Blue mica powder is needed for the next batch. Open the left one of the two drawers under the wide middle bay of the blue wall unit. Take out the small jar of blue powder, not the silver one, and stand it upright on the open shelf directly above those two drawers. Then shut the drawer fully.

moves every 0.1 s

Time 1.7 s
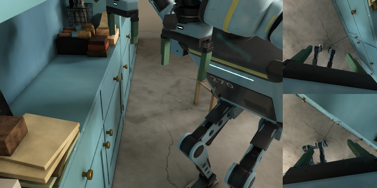C531 R486568453500600499432500574110e499521529 L528570392500600500433500574110e582538341

hold
hold
R501500501499503500500
R502499502498507500500
R504498504497511499500
R506498505496515498500e509502512
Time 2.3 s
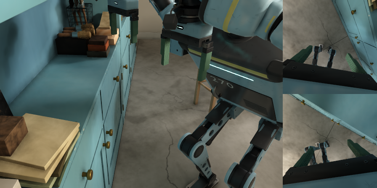C531 R487568454500600497440503580110e501522532 L529570392500600500433500574110e582538341

R507498506495519498500e512502514
R508498507494523497500e513504517
R510498507493526496500e514507519
R511498507492528495500e514509520
R512498506491529493500e514512521
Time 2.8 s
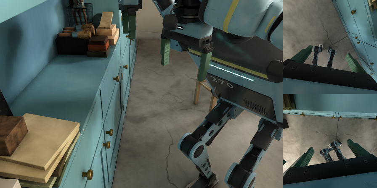C531 R491567457502599485476515596110e508525541 L528570392500600500433500574110e582538341

R513498505491529491500
R514499504491530489500
R514499503491529488500e513516519
R514499502492528488500e510517518
R513499501493526487500e509517516
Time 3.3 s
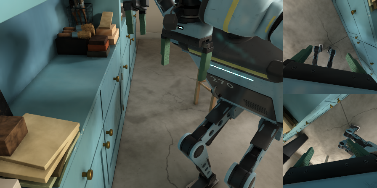C531 R498566460508594465534530589110e515533552 L529570392500600500433500574110e582538341

R513499501493523487500e508516514
R512499500494520487500e507516513
R510498499495517488500e505514510
R509499499496513490500e504512508
R507499499497510492500e503509507
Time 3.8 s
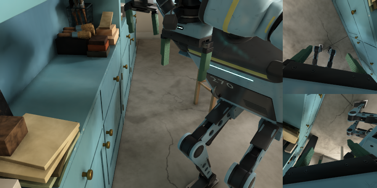C531 R505565460513586450574525563110e518541558 L528570392500600500433500574110e582538341

R505500500498507495500e502507504
R502500500499504497500e501504503
hold
hold
hold
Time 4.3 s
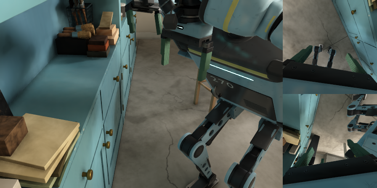C531 R506565460514584447579522557110e519543560 L529570392500600500433500574110e582538341

R500500500499499500500 L501500499
R500500500498497501500e494509502 L504498494
R500500500496495502497e488516502 L509496486
R500499499493491503500 L515494475
R501498499491488503497 L521492467
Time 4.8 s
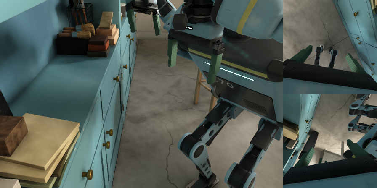C531 R506565460518580442572530563104e515550561 L534568384500600500433500574110e587538336

R500499500490487504500 L524491463
R500499500489486504500 L525490461
R501498499489486504500 L526490460
R501498498489486504494 L526490460e533504483
R502498497489486504500 L525490460e534502486
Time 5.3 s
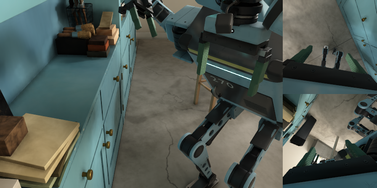C531 R507564459529568432551549571098e511561562 L548562362500600500433500574110e604542325

R503497495489485504494 L525490461e536499489
R506496488490485504500 L525490462e538494493
R508496482492486504494 L523491465e536492496
R510497477498491502500 L515494476e525494499
R510497474503497501500 L508496486e514496500
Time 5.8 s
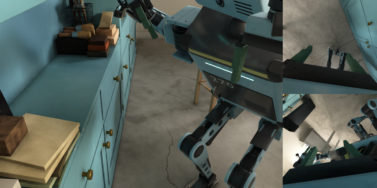C531 R511562451540562433532560574086e497567556 L559558345500600500433500574110e623539321

R509497474504501500500 L505498491e508498500
R510496472505503500496e443521439 L504498494e506499500
R512497470508506500500e449509429 L502499497e503500500
R512497467511508500497e460493428 Le501500500
R510501465513509500500
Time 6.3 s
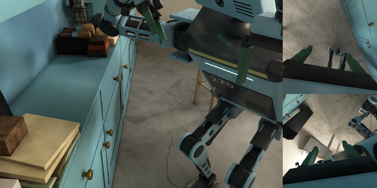C531 R517561434535572439539548579079e469573521 L560557343500600500433500574110e625539321

R507507463514510502496
R502514464514509505500 L500501500
R497520465514507508497
R492527467513505511500
R488531470512504513500
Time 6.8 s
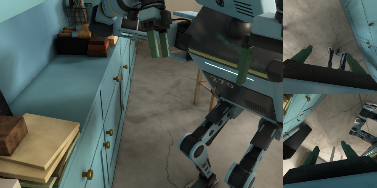C531 R516571415516589457545532584072e464563489 L560557343500600500433500574110e625539321

R484534473511502514500
R482536476510500514495
R480538478510499515500e503494480
R478539480510498516500e504494481
R477539482509497516500e503502480
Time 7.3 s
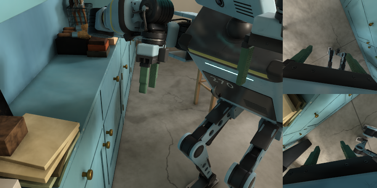C531 R505592402489596476536527590067e465561473 L560557343500600500433500574110e625539321

R476540483508496515496e503508480
R475540483508495515500
R476539484508495516500
R477539484507495516500
R476540484508495516496
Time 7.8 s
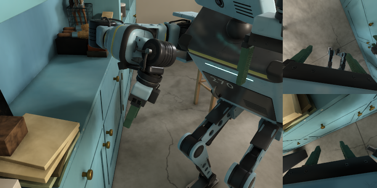C531 R492614392462592488521521596059e467567462 L560557343500600500433500574110e625539321

R476539484508495516500e507512478
R476539484508495515500e508510479
R476539483508495515500e509512478
R476539483508495515497e510516477
R475539486507495513500e509517481
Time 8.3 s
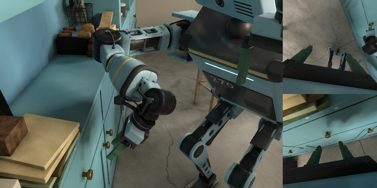C531 R479635383437578497507510599056e473574449 L560557343500600500433500574110e625539321

R474537489505496510500e507517487
R478529493503498506500
R484520498
R491512501
R495506501
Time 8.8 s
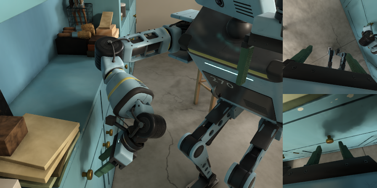C531 R470646380431573498504507600056e474580446 L560557343500600500433500574110e625539321

R498503500
hold
hold
hold
R495506500500500499497
R489512500500500500492
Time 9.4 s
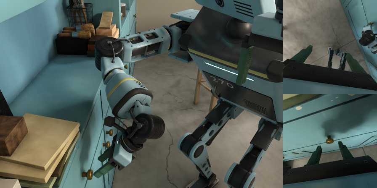C531 R469648380432573498504507600053e474581446 L560557343500600500433500574110e625539321

R483518499500500500500
R480521499
R482519499e500507501
R486513499
R493507499
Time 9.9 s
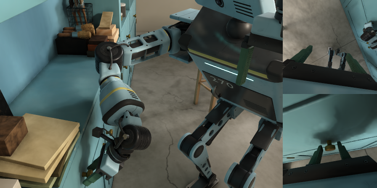C531 R460656380432573498505507600048e474586447 L560557343500600500433500574110e625539321

R498503500500500500497
hold
R501499500500500500460
R500500500500500500460
R500500500500499500468
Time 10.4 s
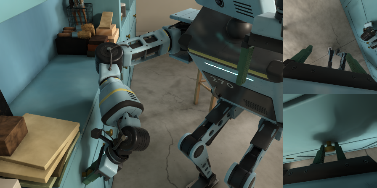C531 R459658380432573498505506600032e474586447 L560557343500600500433500574110e625539321

hold
R503500499
R519500499
R537500498
R552500497e511503482
R554500497e513503480
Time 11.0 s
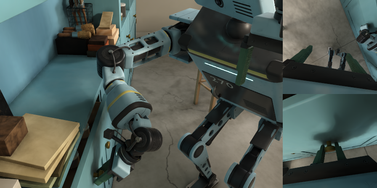C531 R468658379431573498505507600032e477588443 L560557343500600500433500574110e625539321

R547500497e514505482
R546500498e515506481
R547500497e517507480
R546500497e518508481
R545500498500499500500e520507481
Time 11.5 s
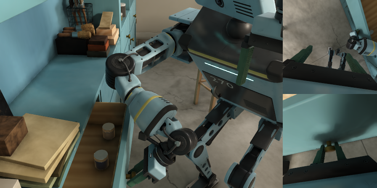C531 R496658378431573498505507600032e485591433 L560557343500600500433500574110e625539321

R543500498e520507481
R534500498
R523500499
R512500499
hold
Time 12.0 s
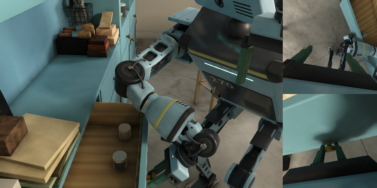C531 R510658377431572499505507600032e493594426 L560557343500600500433500574110e625539321

hold
R508500499500499498521
hold
hold
hold
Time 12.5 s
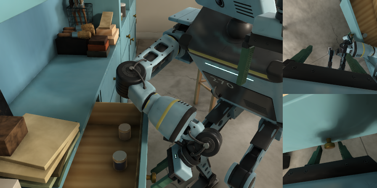C531 R512658377432573498504506600053e493594426 L560557343500600500433500574110e625539321

R499499501
R504492501e502489496
R509483500500499500507e504477492
R512475501501495500500e504466491
R512470503502490499508e502458494
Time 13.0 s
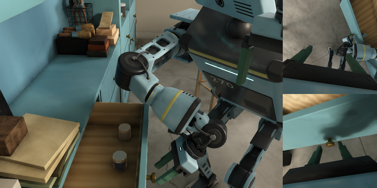C531 R516649378432573495498506600053e494585423 L560557343500600500433500574110e625539321

R507473503503486499500e496463501
R501480503504483498510e489475509
R499484503505482498500e487481512
R499484503505482499506e487482513
R500484503504482499500e486482515
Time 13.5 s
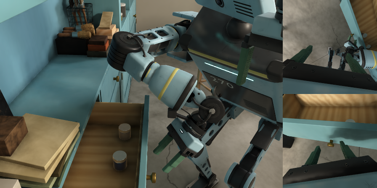C531 R517638379439576478466499594064e489570427 L560557343500600500433500574110e625539321

R500484503504483498500e488482515
R499484503504483498500
R500484503504482498500
R500484504504482498500
R500484504504482498504
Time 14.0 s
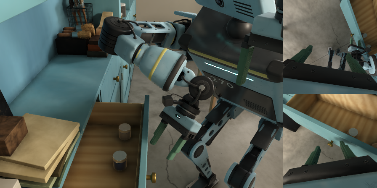C531 R517629381451580465436495577064e482561437 L560557343500600500433500574110e625539321

R500485503504482498500
R500485504504482499505e489486522
R499485505504483499500e491485522
R498485505504483498506
R494489507505482498500
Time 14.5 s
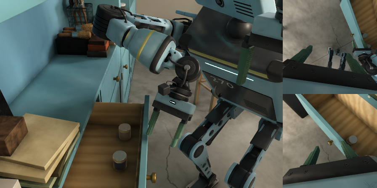C531 R516620384467584457414492550070e475554450 L560557343500600500433500574110e625539321

R490492509504482498500
R485495510504482498500
R481498512504482498500
R478500513504482498500
R477501514504482498500e491505541
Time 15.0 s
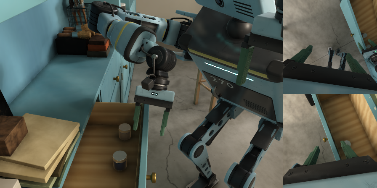C531 R506619390486588455402493517070e467556471 L560557343500600500433500574110e625539321

R477501514504482499500e494503538
R476500514504482499500
R476500514504481498500
R477501515504481498500
R477502515504482499500
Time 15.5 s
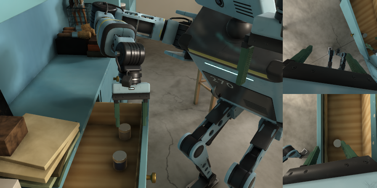C531 R494619397502591458401496485070e464559491 L560557343500600500433500574110e625539321

R477504514504482499500
R478516511504482499500
R480530508504484499500e498514502
R487541502503489499500e497516496
R493543497501493500500e497518490
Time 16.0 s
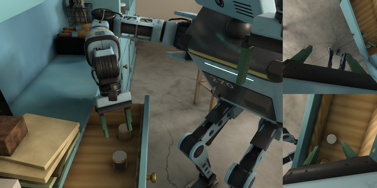C531 R483631402516593467410500457070e463567495 L560557343500600500433500574110e625539321

R497536497
R498524498500499500500
R499513499500499500500
R500506499
R500502499
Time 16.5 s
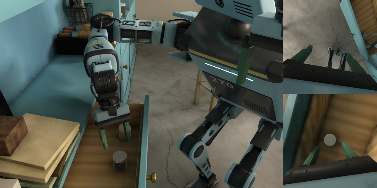C531 R482643401517593468411500454070e463573492 L560557343500600500433500574110e625539321

hold
hold
R501506497
R502512493
R502518491
R503521491500500500497
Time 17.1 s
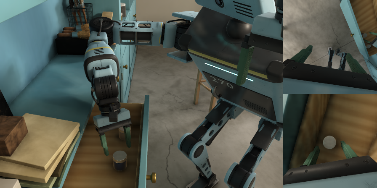C531 R483648398517593468411500454070e462575489 L560557343500600500433500574110e625539321

R504523492e500508486
R504521493e501507486
R502518494e501508489
R502514495
R501509498
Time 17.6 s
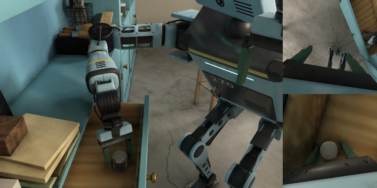C531 R485659395517593468411500454067e463579483 L560557343500600500433500574110e625539321

hold
hold
R500499500500500500460
R500500500500500500460
R500500500500500500460
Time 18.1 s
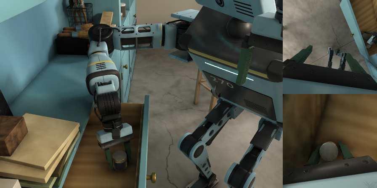C531 R485659394516593468411500454049e463580482 L560557343500600500433500574110e625539321

R500500500500500500460
R500499501500500500490
R499492503500500500490
R497482505500500500490
R495471508
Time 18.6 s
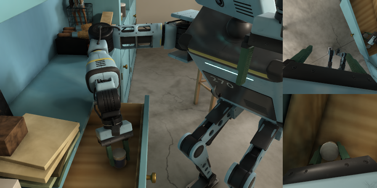C531 R484656396516593468411500454046e463578485 L560557343500600500433500574110e625539321

R494464511e500482517
R495469510e500483516
R497478507
R498489504
hold
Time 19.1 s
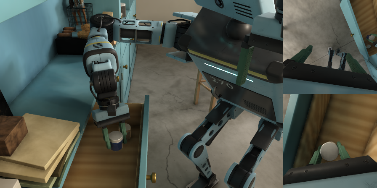C531 R482642400516593468411500454046e463572491 L560557343500600500433500574110e625539321

hold
hold
hold
R500491501500503500500
R500480503500506500500
R499466505500511500500
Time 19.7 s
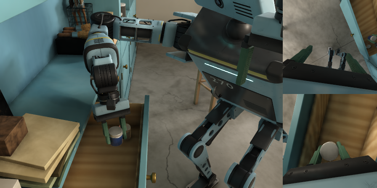C531 R482638401515593467409500458046e463570493 L560557343500600500433500574110e625539321

R499456507500515500500e504479513
R498451509500517500500e505475514
R497452509500517500500e505482512
R493459509501518500500e503492511
R488467509500518500500e502499510
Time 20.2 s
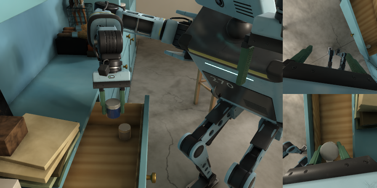C531 R479611406503593464400500492046e465561501 L560557343500600500433500574110e625539321

R484478510500518500500e501503511
R480487511500518500500
R476495511500518500500
R474500511500518501500
R473502511500519500500
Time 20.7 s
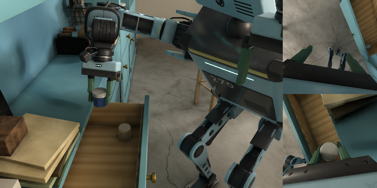C531 R469606411492593465403500523046e466562507 L560557343500600500433500574110e625539321

R473502511500519500500
R473503511500518501500
R473503511500518501500
R473503512500518500500
R473502512500518500500e502499505
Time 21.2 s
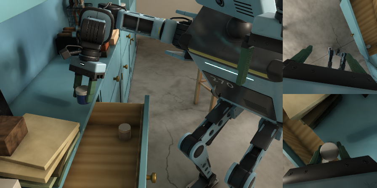C531 R452608418480593471419500558046e467564511 L560557343500600500433500574110e625539321

R473502512500518500500e501499503
R474503511500518501500e501499502
R477509511500516500500
R482514509500512500500
R490517505500507500500
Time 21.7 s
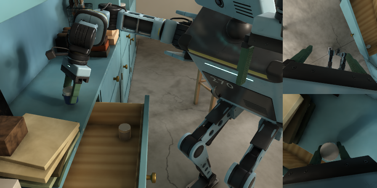C531 R440613424472593478438500579046e467564512 L560557343500600500433500574110e625539321

R497517501
R500513499
R500508500500500500533
hold
R500502500
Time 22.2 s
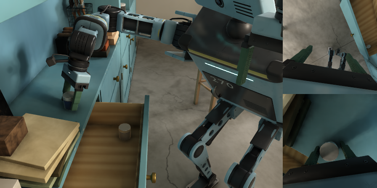C531 R439618424472593478439500579073e467567512 L560557343500600500433500574110e625539321

hold
hold
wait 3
R502491501
R504479503
R507465505
